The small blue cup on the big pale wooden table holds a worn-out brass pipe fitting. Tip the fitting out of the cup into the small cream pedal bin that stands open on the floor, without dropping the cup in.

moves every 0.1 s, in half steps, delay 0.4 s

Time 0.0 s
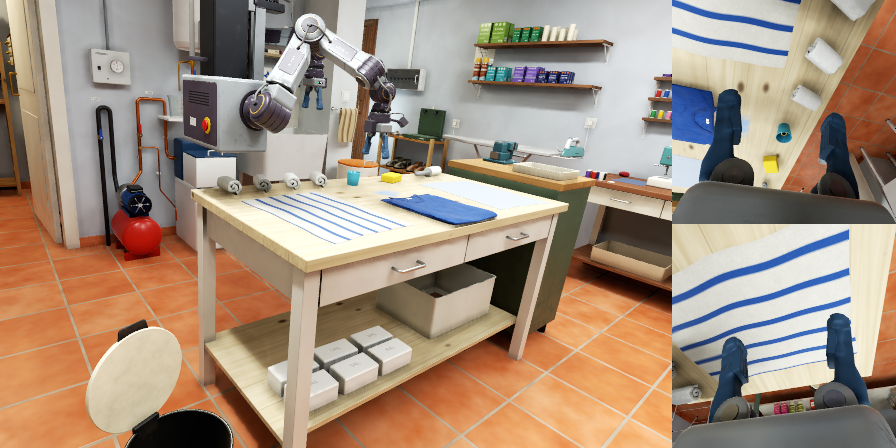C517 R533542569500600500564500423072e478460576 L479513627500600500437500578072e418459638

hold
L502504504497496499500
L506510511495488498500
L512524523486474496500
L518540538477458492500
L525554552469442489500
L530562561466432486500
L533566566464428487500
L534566568461426487500
L534566568461426487500
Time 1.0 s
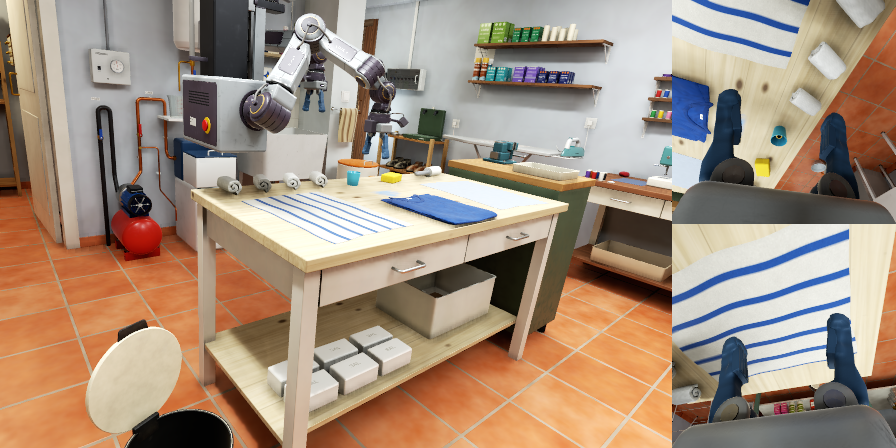C517 R533542569500600500564500423072e478460576 L482518631504600492425509566072e420462651

L535566567460426485500
L536566569463426486500
L535566570463426486500
L536566572461426487500
L536566572460426485500
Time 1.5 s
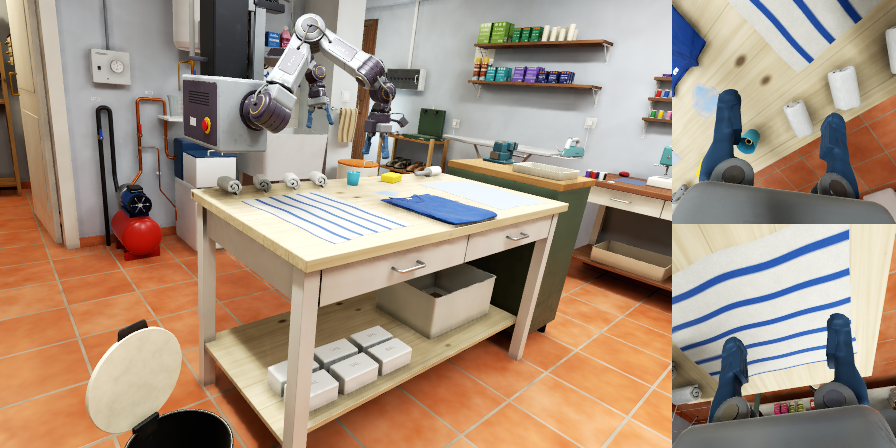C517 R533542569500600500564500423072e478460576 L489531645523593472405528516072e418477677

L536566572462426484500
L536566572462426484500
L534566573463426486500
L535566574462426484500
L534566577462426484500
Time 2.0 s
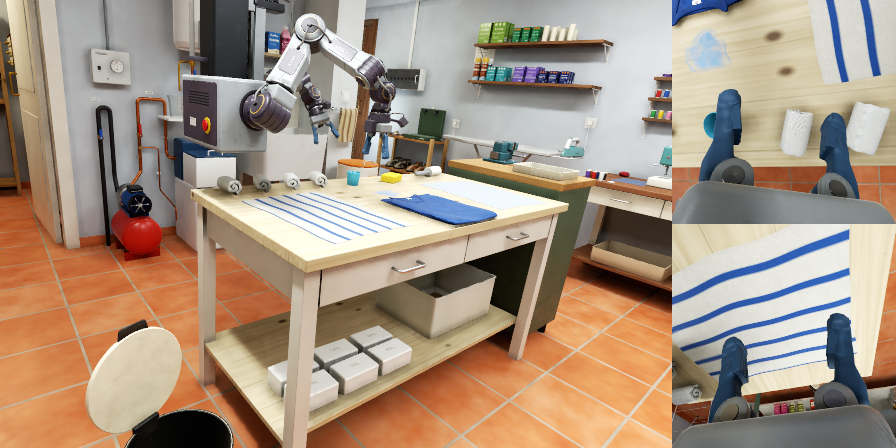C517 R533542569500600500564500423072e478460576 L496545659548581466415532458072e412494693

L534566577462424484500
L532564574463426486500
L531560572464430487500
L526550558471442488500
L520538546479456491500
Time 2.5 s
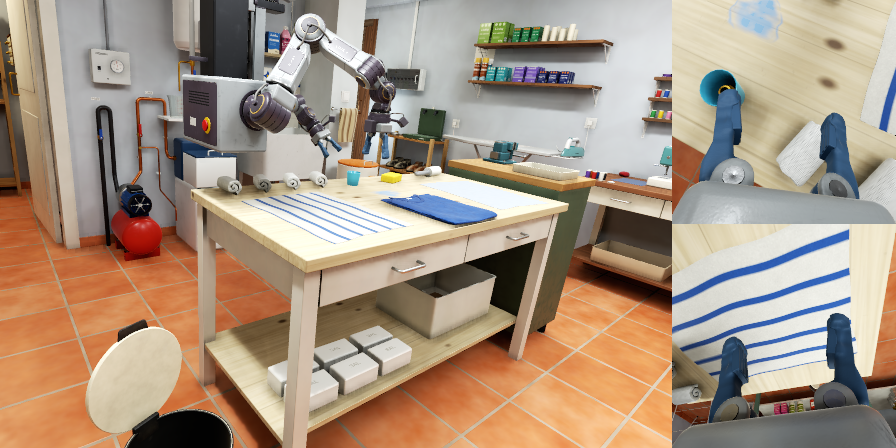C517 R533542569500600500564500423072e478460576 L503559675571567478453521414072e407510698

L512522527487472493500
L507510512
hold
hold
hold
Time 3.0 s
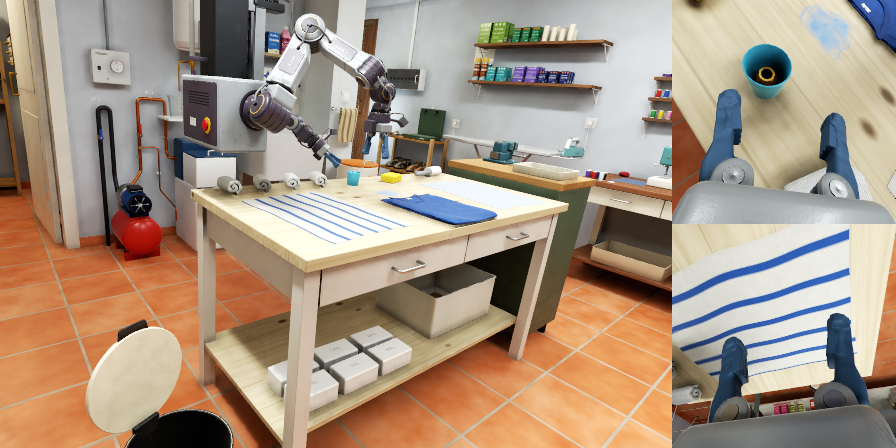C517 R533542569500600500564500423072e478460576 L509570687581558497495502400072e407520698

hold
L505502504
L511508508
L529520512
L545532512
L561542509
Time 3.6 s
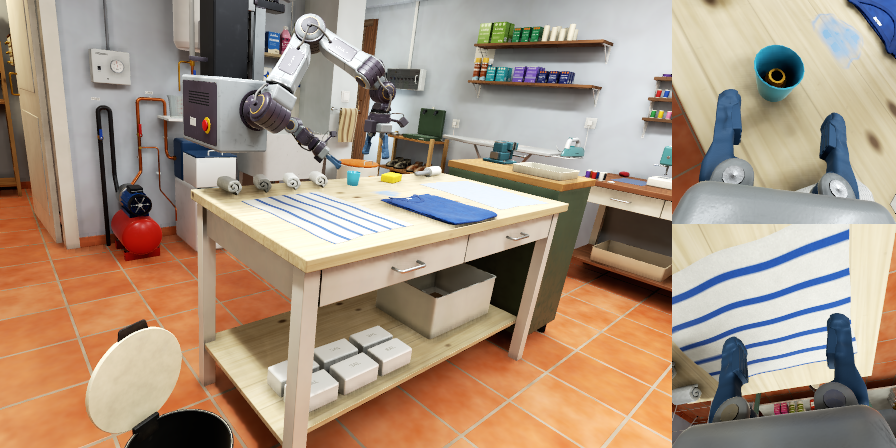C517 R533542569500600500564500423072e478460576 L509571688582557499499500400072e407521698

L569548502
L565546499
L555540498
L540528499
L527518499502500499468
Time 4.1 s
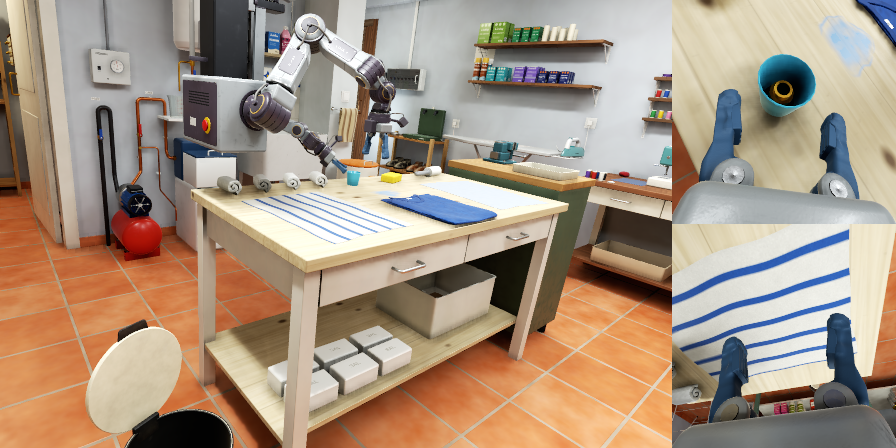C517 R533542569500600500564500423072e478460576 L519578691582557499499500400072e417525693

L515510499
L507506501
hold
hold
hold
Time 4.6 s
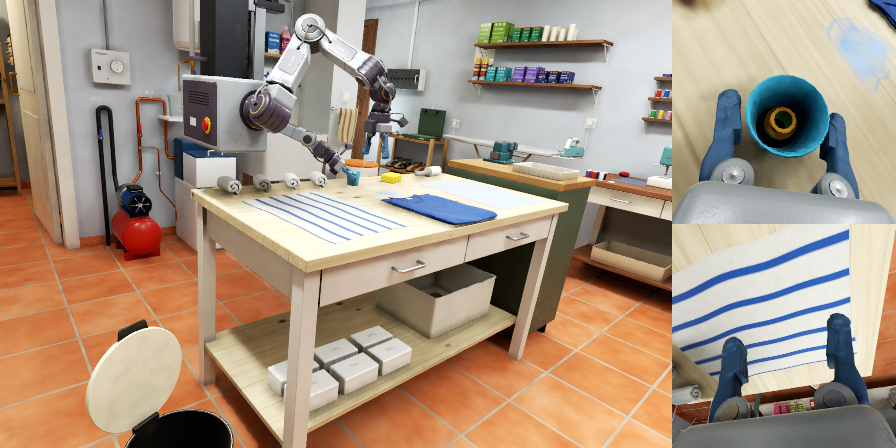C517 R533542569500600500564500423072e478460576 L527583690582557499499500400069e426529686

L500502500
hold
hold
hold
hold
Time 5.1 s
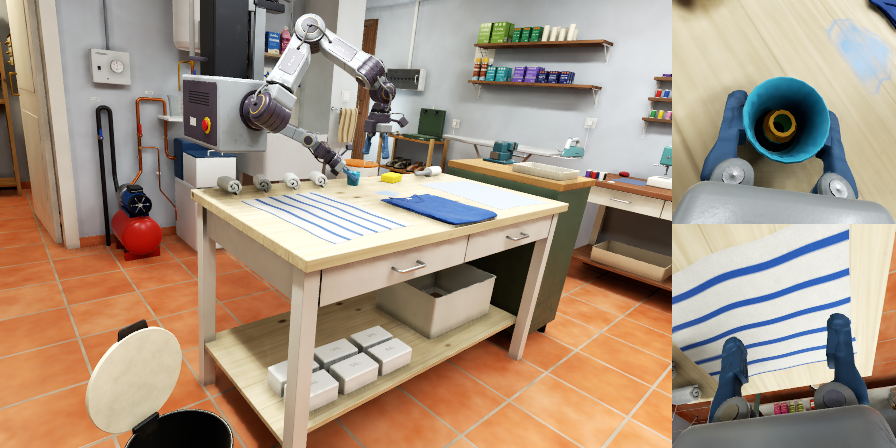C517 R533542569500600500564500423072e478460576 L528584690582557499499500400059e426530686

L500488500
L500472500
L500438500
L498412501
L490396498
L473398496500502500500e461450534
L440418489498506501500e434458546
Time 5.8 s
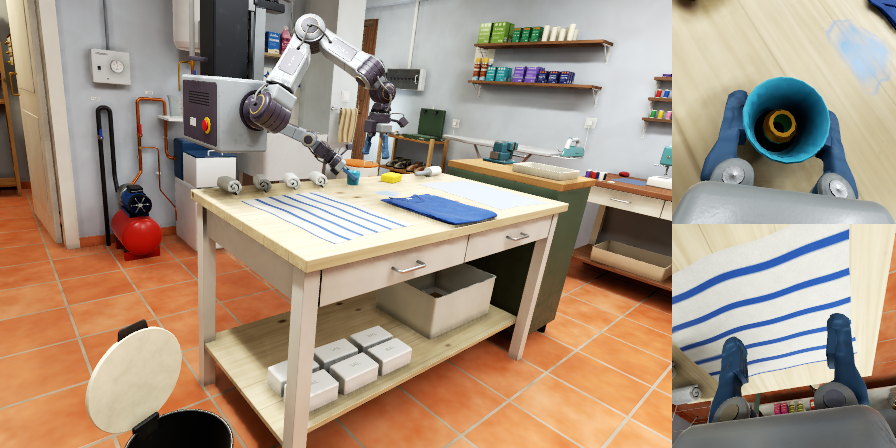C517 R533542569500600500564500423072e478460576 L528581690582557499499500400059e426527687

L405440482498508501500
L373460479498510501500
L357472474500512500500
L350480473500514500500
L349480471498514501500
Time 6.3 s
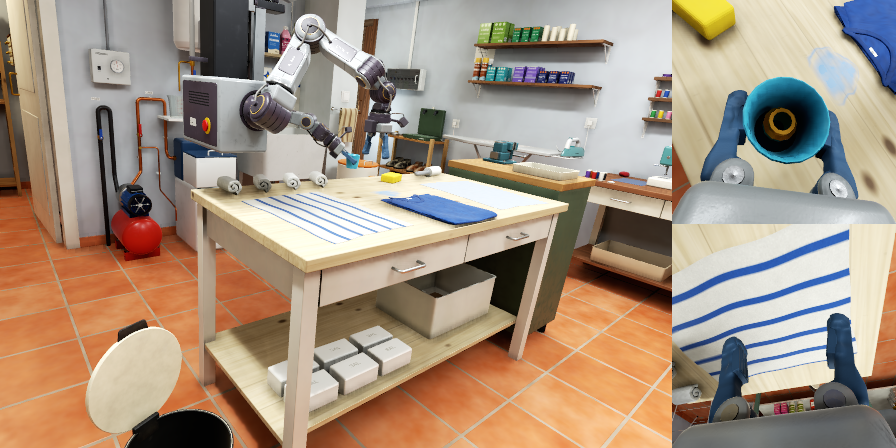C517 R534542569500600500564500423072e478460576 L522562689582557498498500400059e415517695

L349482471498514501500
L349480471498512501500
L352482472498512501500
L362482473498512501500
L389488477498510501500
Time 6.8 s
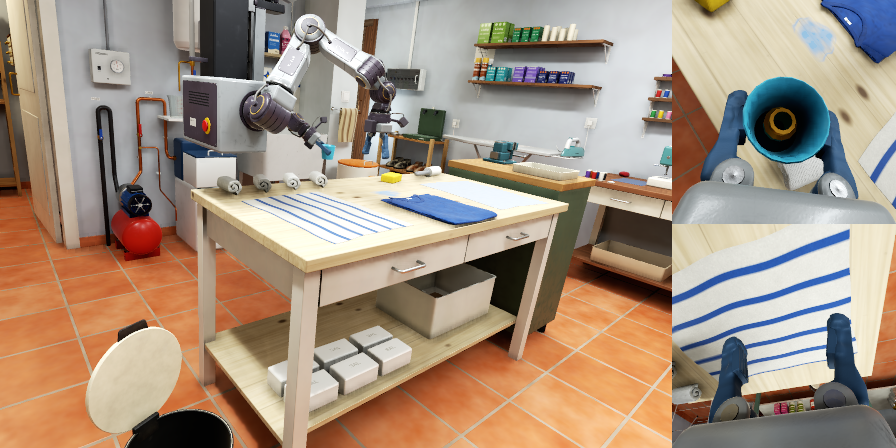C517 R533542569500600500564500423072e478460576 L492557684582557492490501400059e386514703

L422492485500508500500
L457496491
hold
hold
hold
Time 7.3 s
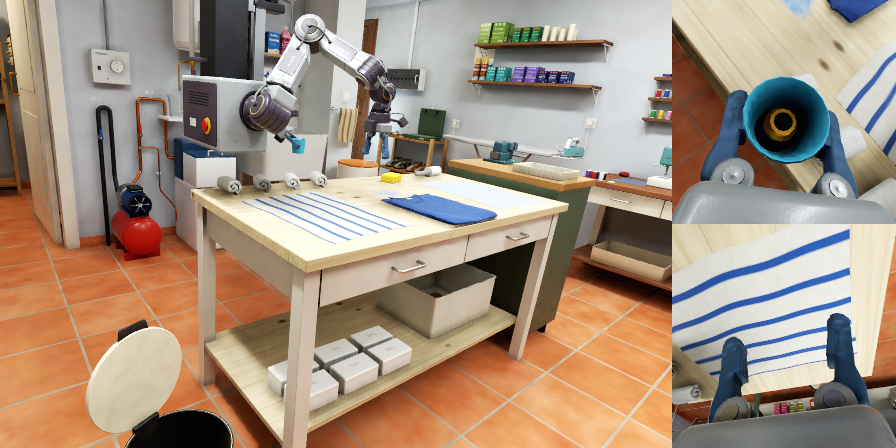C517 R533542569500600500564500423072e478460576 L464553679581557486483500401059e360514698

hold
B499499500
B497497501
B493493501
L499500498 B489488502
B485483503
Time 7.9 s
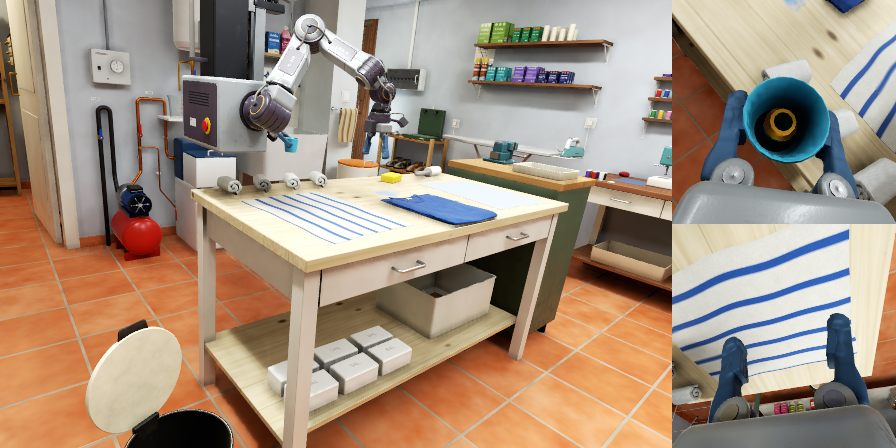C517 R533542569500600500564500423072e478460576 L460553679581557485482500402059e357515697

B481479504
B478476504
B474473504
B471469505
B468465506
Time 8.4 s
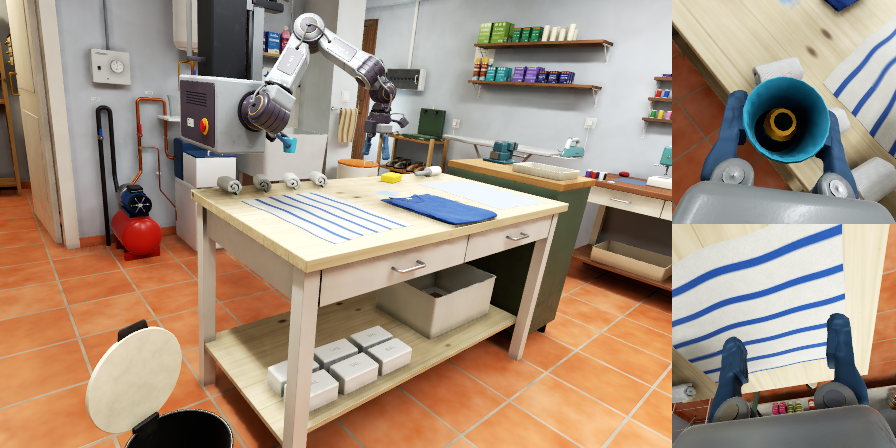C517 R533542562500600500564500423072e477460567 L459553672581557486482500402059e356515687

B465461507
B462458507
B459456508
B457453508
B455451508
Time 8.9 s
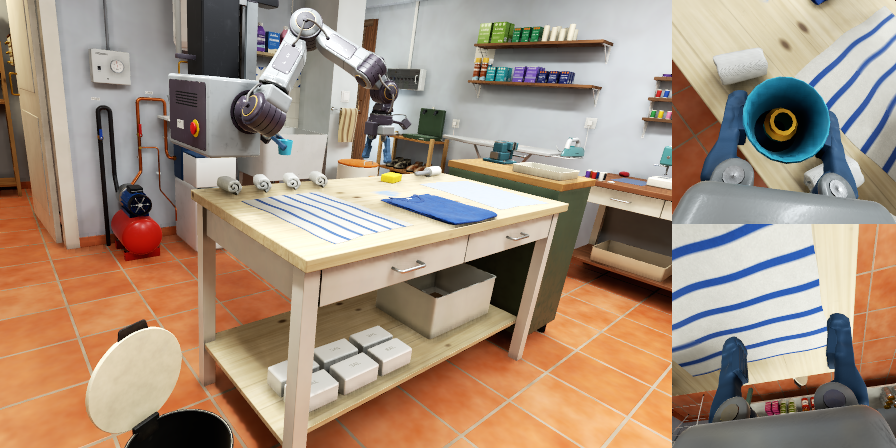C517 R532542543500600500565500424072e477460546 L456553651581557487484500401059e352515664

B453449509
B451447509
B450445510
B449443510
B448442510
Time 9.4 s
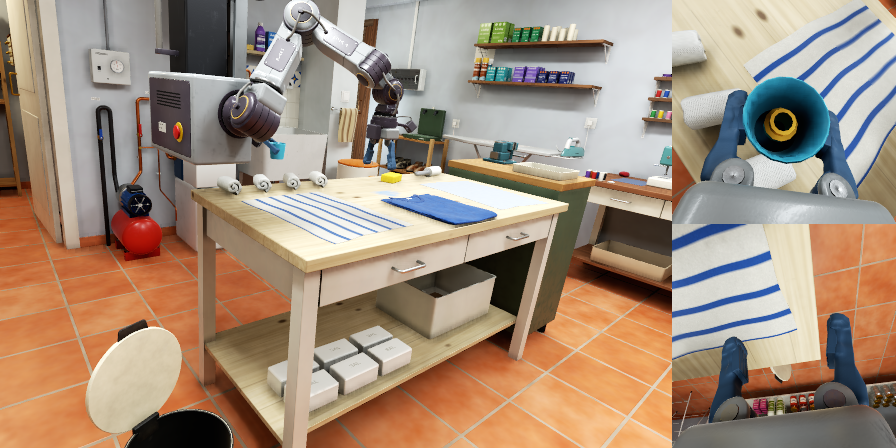C517 R532542515500600500568500426072e476460515 L453553620582557489487500401059e349515629

B446442509
B446442510
B446441510
B447441510
B447442510
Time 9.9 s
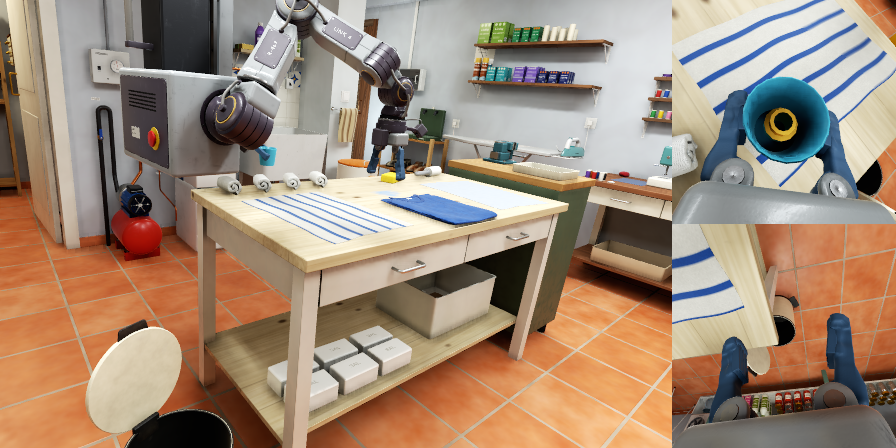C517 R533542480500600500570500429072e477460479 L450553583582557492490500400059e346515588

B448443510
B449444510
B450446509
B452447509
B454449509
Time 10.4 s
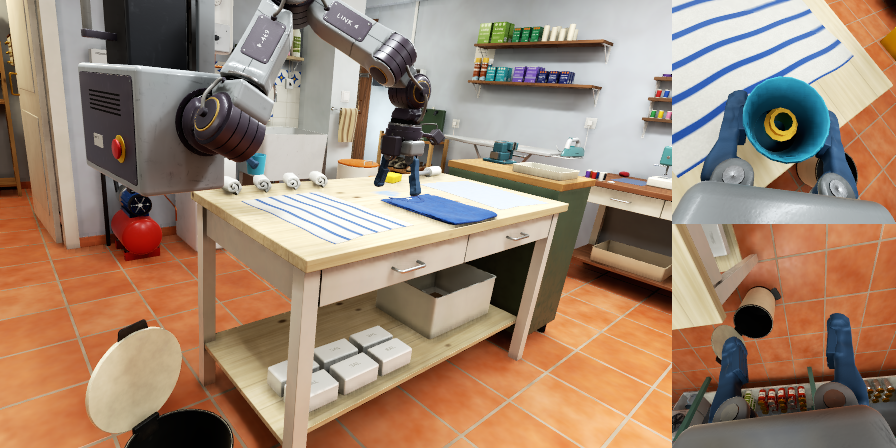C517 R535542444500600500573500431072e479460441 L448553544582557495494500400059e344515545

B456451508
B457454508
B460457507
B463460507
B466463506
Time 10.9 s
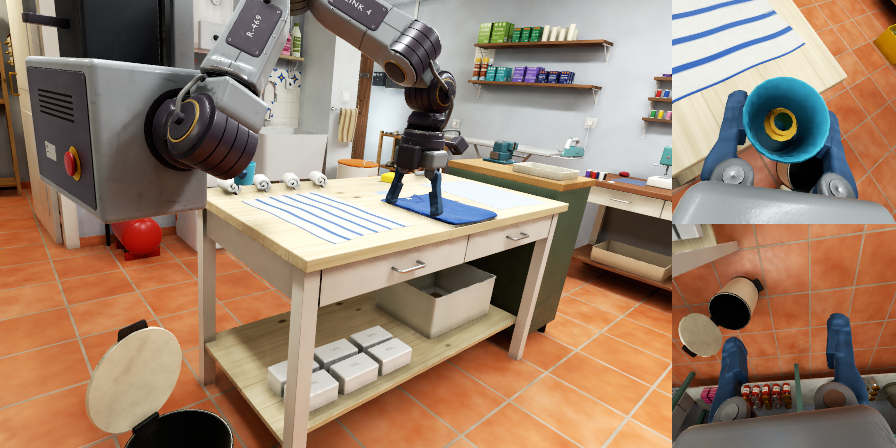C517 R538542411500600500575500434072e482460407 L448553508582557498497500400059e344515507

B469466506
B472470505
B476474505
B479478504
B483481503
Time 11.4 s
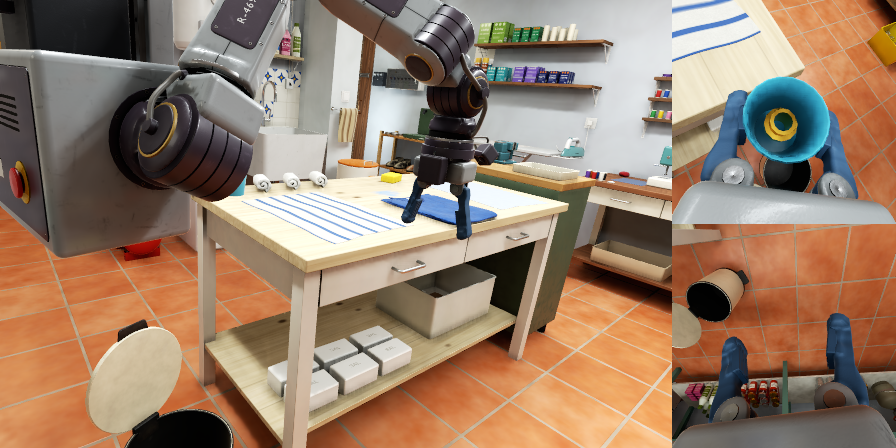C517 R541542386500600500576500435072e485460381 L449553481582557500500500400059e344515478

B486485502
B490489502
B494494501
hold
hold
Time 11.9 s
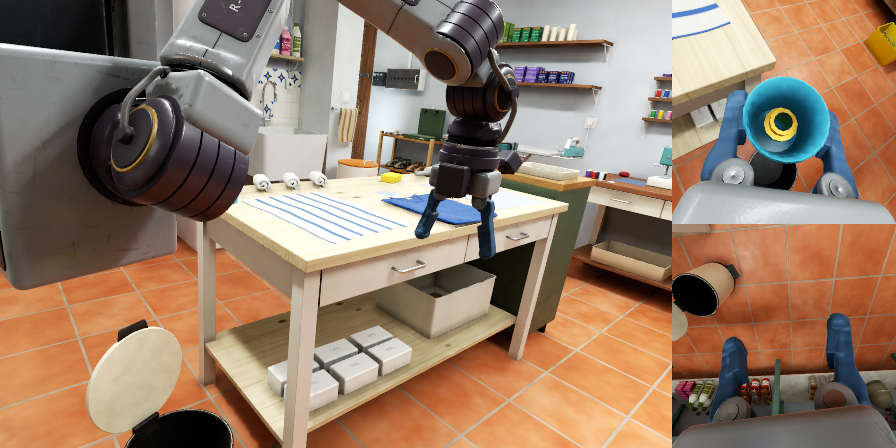C517 R543542372500600500577500437072e487460367 L450553465582557501501500400059e345515462

hold
R500504500 L500504500
R500516500e500516500 L500516500e500516500
R500532500e500532500 L500532500e500532500
R500550500e500548500 L500550500e500548500
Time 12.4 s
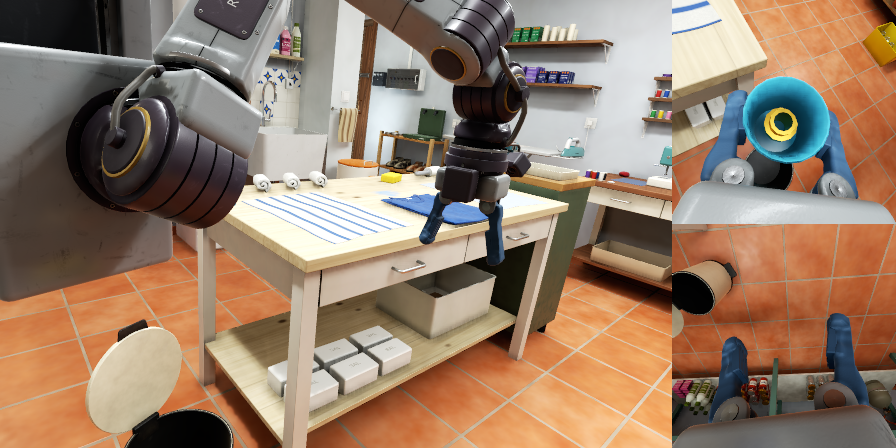C517 R543542369500600500577500437072e487460365 L450553462582557501501500400059e345515460

R500562500e504556503 L500562500e500556500
R500564500e504558503 L500564500e500558500
R500560500e501556502 L500560500e500556500
R500554500e500554500 L500554500e500554500
R500552500e500554500 L500552500e500552500
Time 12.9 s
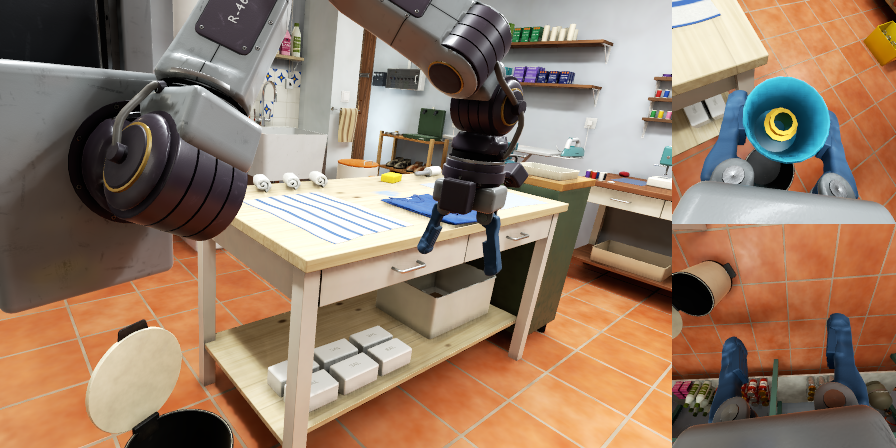C517 R543548369500600500577500437072e488466365 L450558462582557501501500400059e345521460

R500554500e500554500 L500554500e500554500
R500556500e500554500 L500554500e500554500
R500554500e500554500 L500554500e500554500
R500552500e500554500 L500552500e500554500
R500550500e497552499 L500550500e500554500
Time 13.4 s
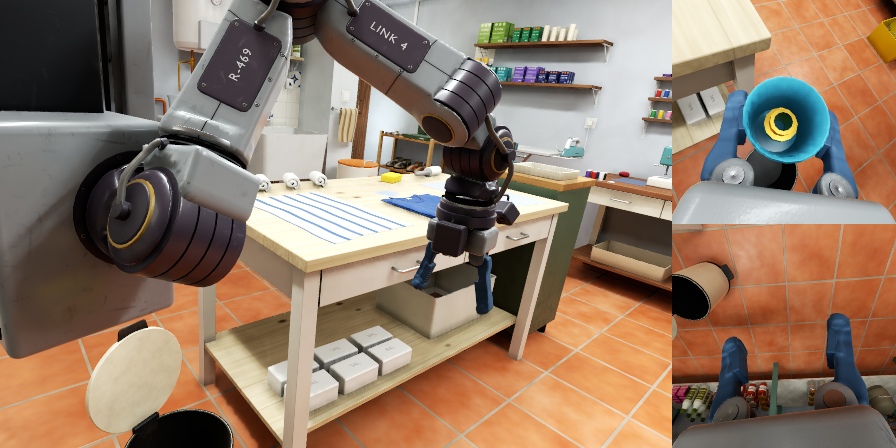C517 R543560369500600500577500437072e488478365 L450571462582557501501500400059e345533460

R500542500e495550496 L500542500e499552498
R500530500e495538496 L500530500e499540498
hold
hold
hold
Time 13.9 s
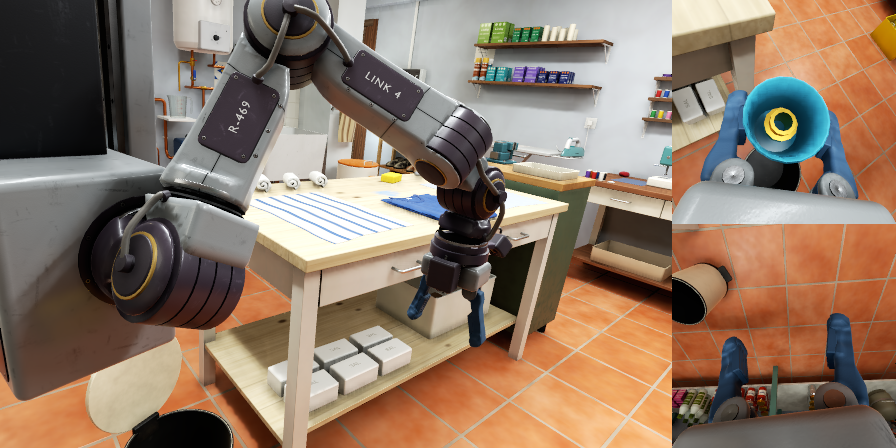C517 R543572369500600500577500437072e488489365 L450582462582557501501500400059e345544460

hold
L495518498504496500500
L489540497512492501500
L481578494523484501500
L473610492533478503500
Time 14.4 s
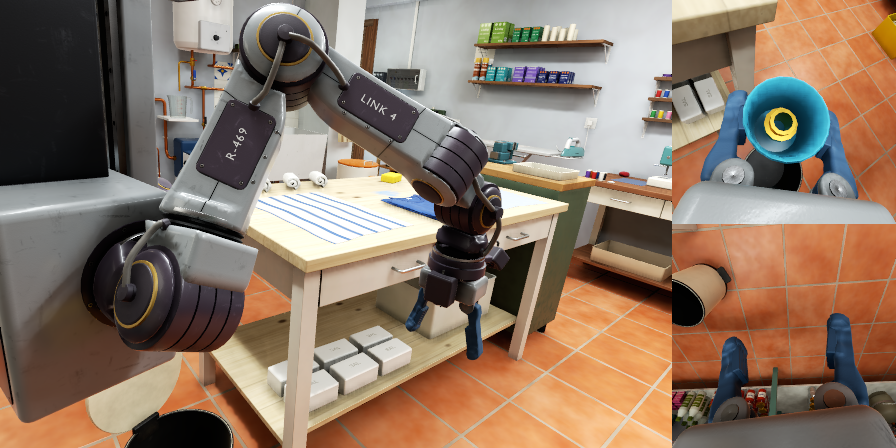C517 R543574369500600500577500437072e487492365 L450585462582557501501500400059e345547460

L468628490539474505500
L463632490540472504500
L461630491539472505500
L458630493539470506500
L454634495540470508500
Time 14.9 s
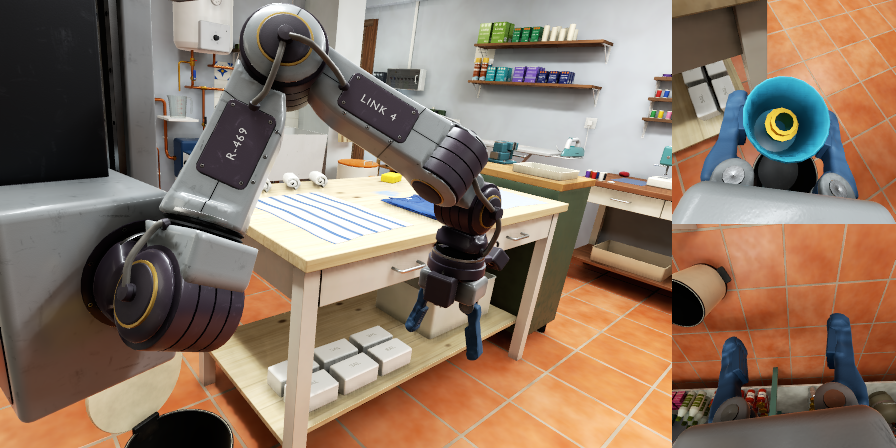C517 R543574369500600500577500437072e487492365 L447600461581556519511517402059e344551459

L453644493545468508500e586672470
L454652490548466506500e570686427
L454656486550464505500e551684383
L454654481550464505500e533666347
L454644481548466506500e529636328
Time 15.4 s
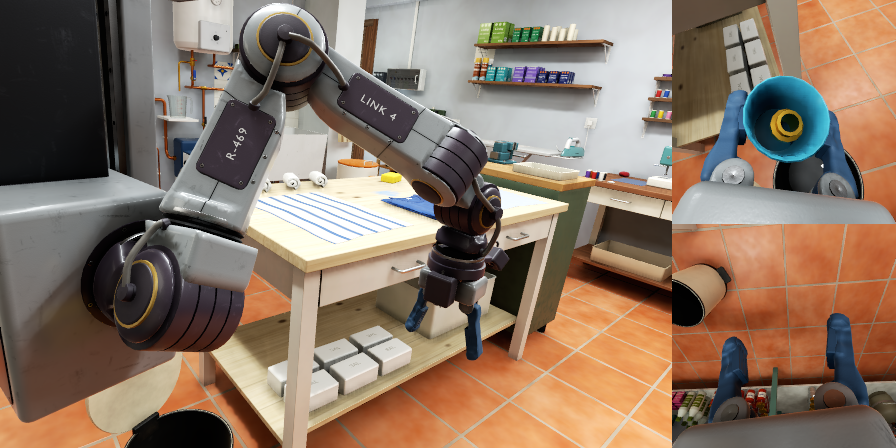C517 R543574369500600500577500437072e487492365 L439628460573549548527543414059e356573461

L455634483545468508500e541610320
L460616485542476516500e557580330
L467598488542484528500e575556347
L477570490542496546500e569532382
L485544492542504562500e551516426
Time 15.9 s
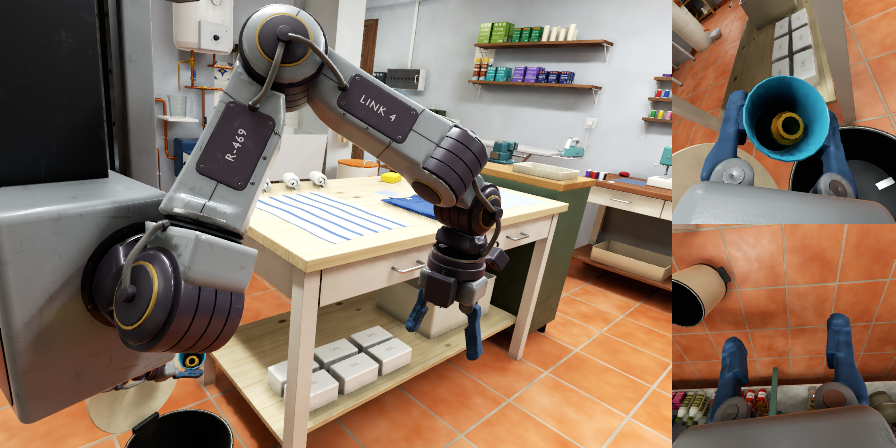C517 R543574369500600500577500437072e487492365 L431659457557528577543570442058e365606432

L491524496542510571500
L496512497542514575500
L500508500542516575500
L502506499542516575500
L500506500542518575500
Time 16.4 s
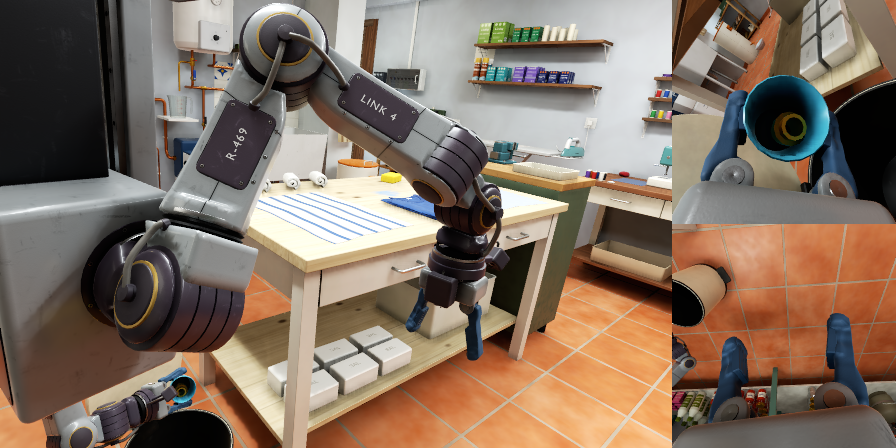C517 R543574369500600500577500437072e487492365 L426673455548519586518594470058e377613410

L500506500542518575500
L500508500542516575500
L501508502541516573500
L500508500540516572500
L500506500537516571500
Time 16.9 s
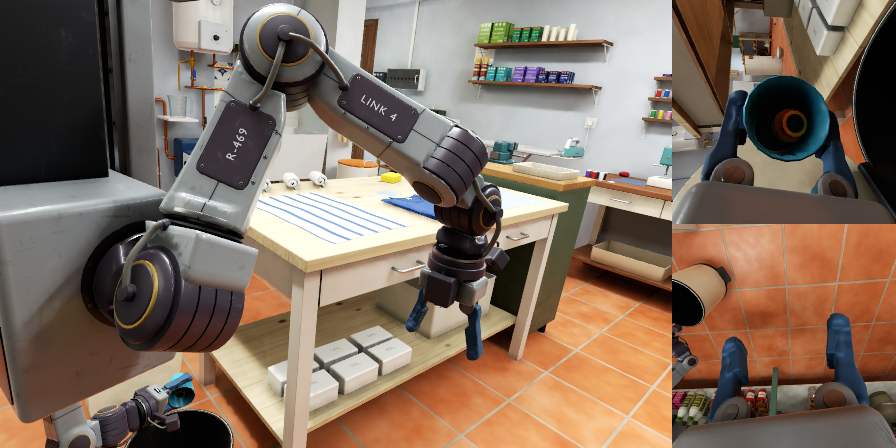C517 R543574369500600500577500437072e487492365 L426674455548519586463593500058e381614409

L500504500533514562500
L500504500524510546500
L500502500517506527500
L500502500
hold
